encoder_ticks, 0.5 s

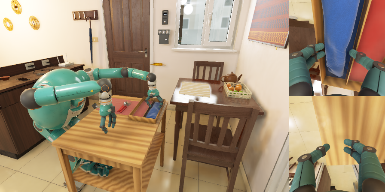R joints 131 77 -86 87 106 -94 -50, 576 -282 879, -1 0 -100, 1 100 0, 35, tips 0 -27 146, 12 25 146, -12 25 146. L joints 120 49 -75 55 -91 86 -145, 710 187 799, 14 -1 -99, -99 -3 -14, 61, tips 0 39 137, 12 -39 143, -12 -39 143. Torso joints 293. Base. Camera 978 -886 1356, -29 87 -39, 95 31 -1
3541,2921,1074,3042,3251,980,1478,35,0,-27,146,12,25,146,-12,25,146,3414,2602,1195,2677,1010,3024,396,61,0,39,137,12,-39,143,-12,-39,143,293,0,0,2048

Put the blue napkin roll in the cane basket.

3541,2920,1074,3041,3251,980,1477,35,0,-27,146,12,26,147,-12,26,147,3418,2601,1195,2671,1012,3030,392,72,0,43,140,12,-46,143,-12,-46,143,293,0,0,2048
